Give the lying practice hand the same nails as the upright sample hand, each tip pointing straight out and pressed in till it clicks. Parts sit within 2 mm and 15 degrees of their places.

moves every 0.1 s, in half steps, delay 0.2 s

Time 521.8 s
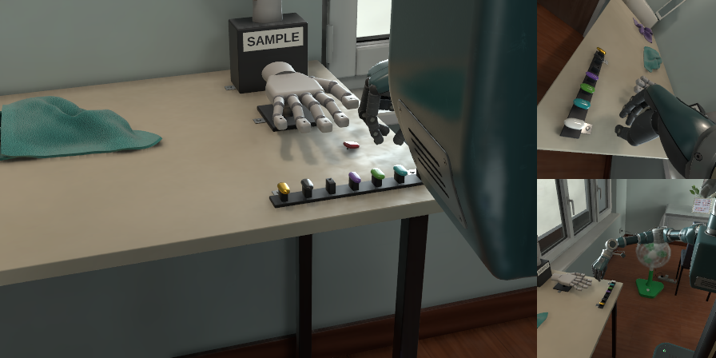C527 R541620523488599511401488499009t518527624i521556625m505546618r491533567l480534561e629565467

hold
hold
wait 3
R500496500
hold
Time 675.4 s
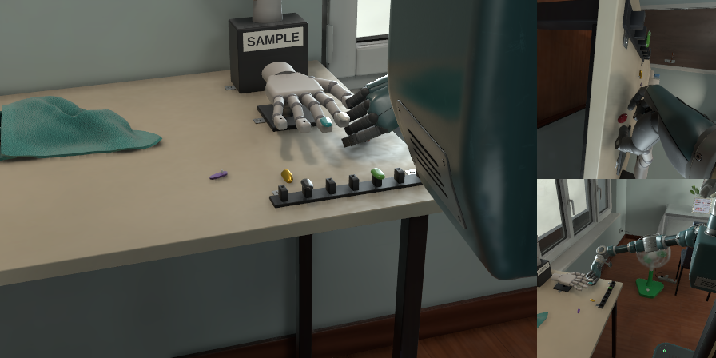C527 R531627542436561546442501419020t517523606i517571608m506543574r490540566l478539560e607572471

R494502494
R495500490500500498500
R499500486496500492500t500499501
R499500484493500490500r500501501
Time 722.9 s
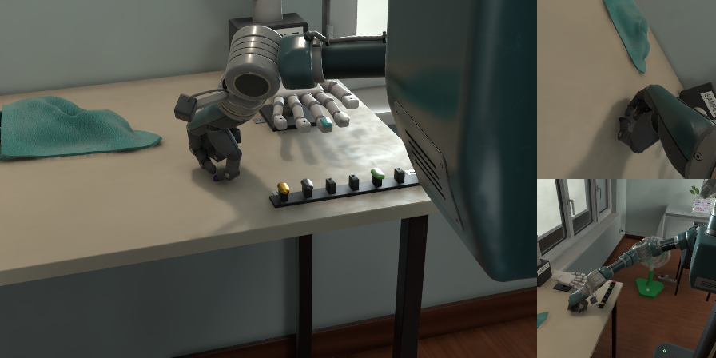C527 R480629511509599506432502574002t518534608i518557608m506543575r490540566l478539560e572570470

Rt500502499
hold
hold
R500500498498498500500
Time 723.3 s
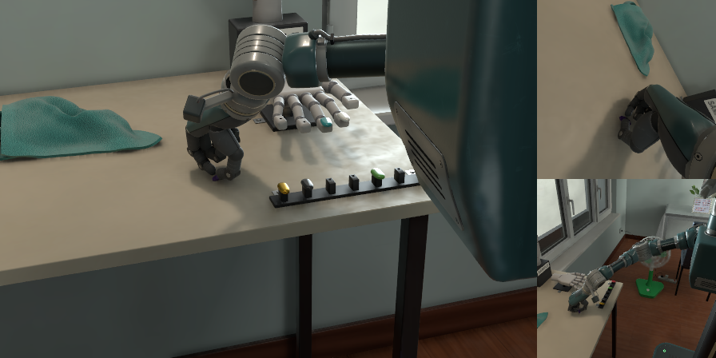C527 R480629511509599506429502570000t518536607i518557608m506543575r490540566l478539560e573570470

R500502498498496498500
R500502498
R500502496
R502502496
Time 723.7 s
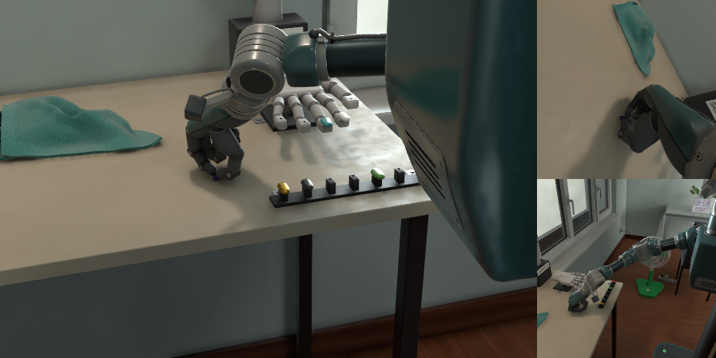C527 R480630511509599506428503569000t518536607i518557608m506543575r490540566l478539560e573570470

R502502496
R502502496t499500500
R502502496
hold
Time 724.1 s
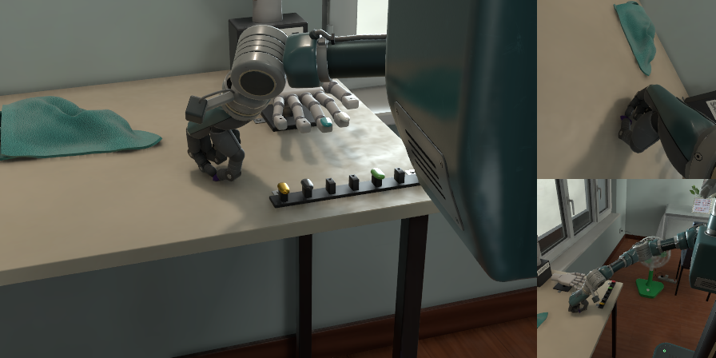C527 R480630511509599506427503569000t518537606i518557608m506543575r490540566l478539560e573570470

R502500498t500499500
hold
hold
hold
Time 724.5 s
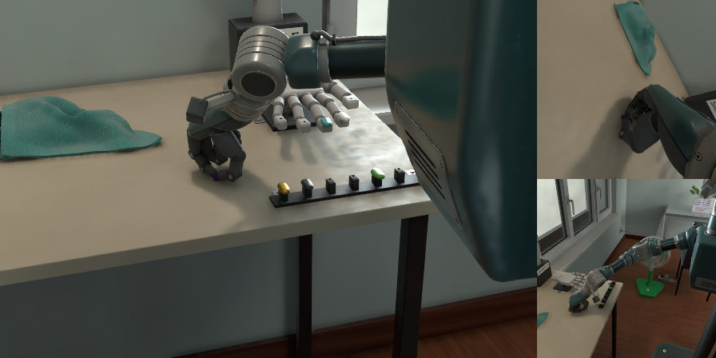C527 R481630511509599506428503569000t517536606i518557608m506543575r490540566l478539560e574570470

hold
hold
hold
hold
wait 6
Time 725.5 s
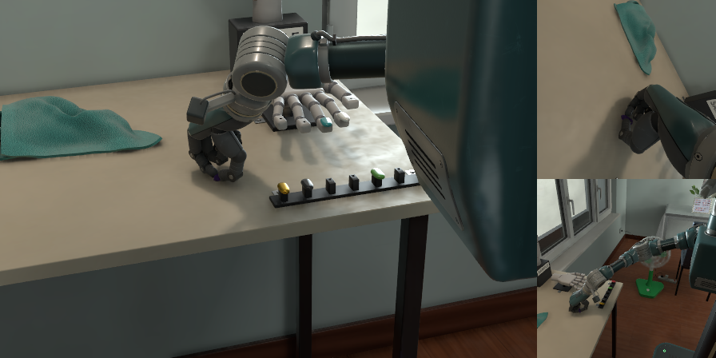C527 R481630511509599506428503569000t517536606i518557608m506543575r490540566l478539560e574570470

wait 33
Rt501504500i501495500
hold
Rt500504500i500500499
Rt500504500i500501499
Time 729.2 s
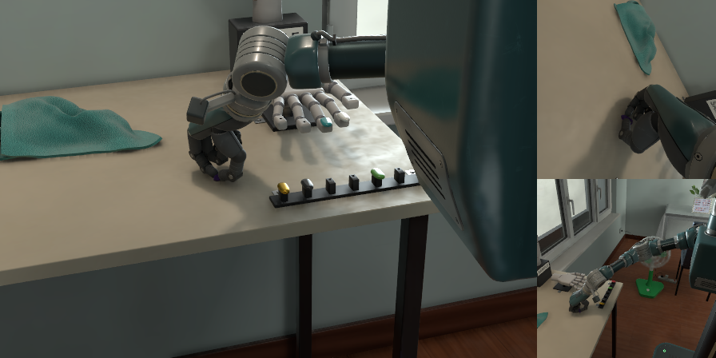C527 R481630511509599506427503569000t517537606i519556609m506543574r490540566l478539560e574570470

hold
Rt500503501
Rt500499500i500498499
Rt500501499i500496498m500500498r500500498l501500498
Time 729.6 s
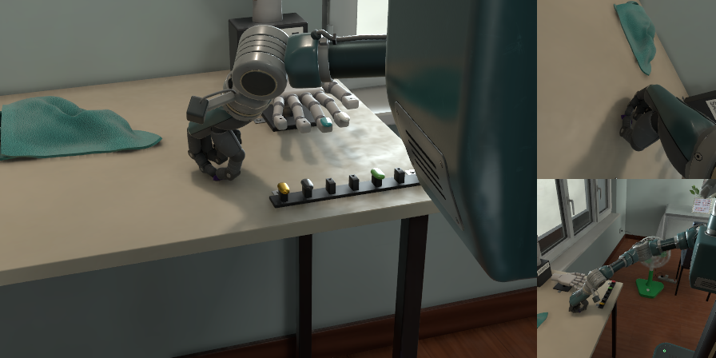C527 R481630511509599506427503569000t517541606i519557608m506543575r490540566l478539560e574570470

R502502496504500504500t501501498i501495497m501500497r500500497l501500497e510500501
R506502494513500513500m501500497r500500497e530510502
R507500490519500521500i501496498m500500497r500500497l501500497
R507498488521500523500t500501500m500500497r500500497
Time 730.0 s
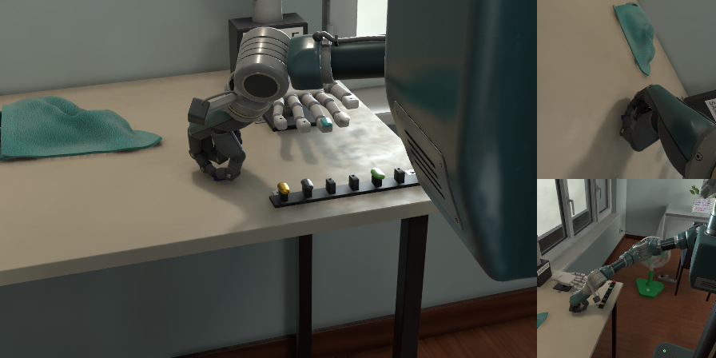C527 R481630511507599508427499569000t518541605i519555607m506543572r490540564l479539558e575570470

R507498490519500519500m500500497r500500497l500500498
R506500492511500511500m500500497r500500497l500500498
R504500494t500502500m500500497l500501498
R504500494502500502500m500500497r500501498
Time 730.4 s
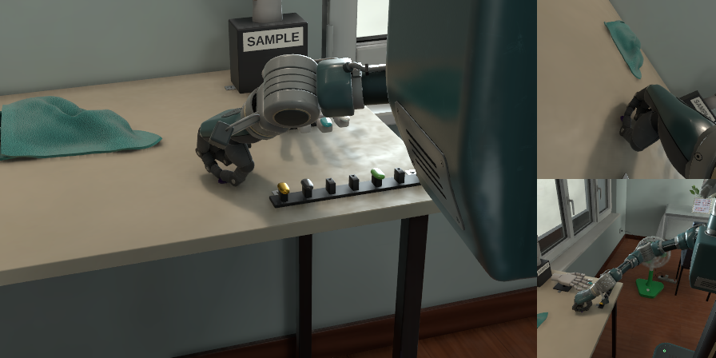C527 R482630509492597521429480567000t518542605i519554607m507543569r490540561l479539555e584576469

R504500494m500501498l500501499
Rm500501498r500501499l500501499
Rr500501499
Rr500501499
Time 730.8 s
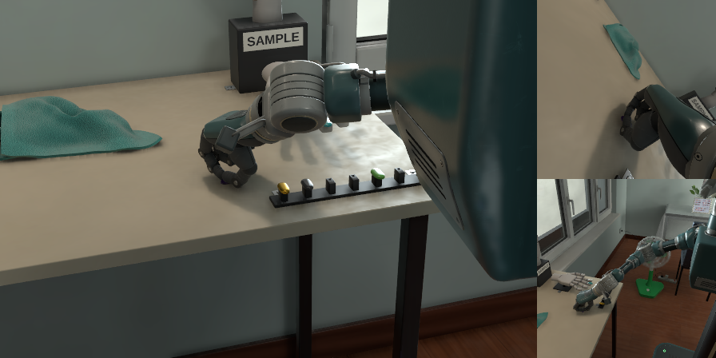C527 R483630508491597523429478567000t518542605i519554607m507544565r490540559l479540553e586577469

Rr499501499
R500498498500502500500t500501500m500500501r499501500
R500496498498504498500t500498500i499500500m500499504r500500502l500500502
R500494498494508496500t500495501i499503501m500500506r500499506l500499504
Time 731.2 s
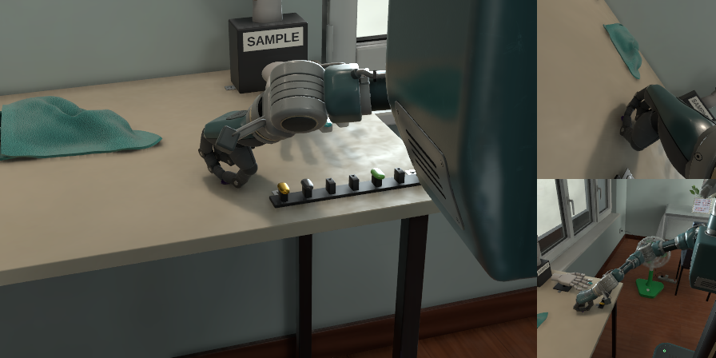C527 R483630508491597523429478567000t518542605i519554607m507544564r490542557l478541552e587577469

R500492500490514491500t500494501i499504501m500500504r500499505l501498506
R500494500485520487500m500500502
R500496500483524485500m500500502r500500502
R500500500483524485500r500500502l500500502
